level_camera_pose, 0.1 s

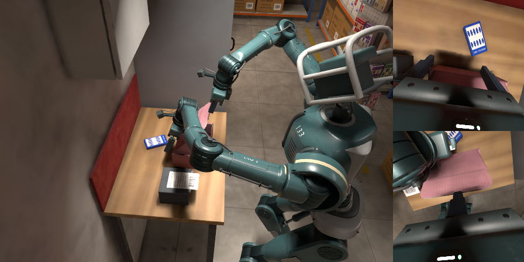R 66 751 938, -25 97 5, 16 -1 99, 0. L -99 893 916, -35 93 12, 20 -5 98, 110. Base. Camera 988, 1 68 73, 100 -1 0
R517688485475597505516499599000 L475723479465593512520495598110 B500500500

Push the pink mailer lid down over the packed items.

R517687485475597505516499599000 L475725479467593518519488597110
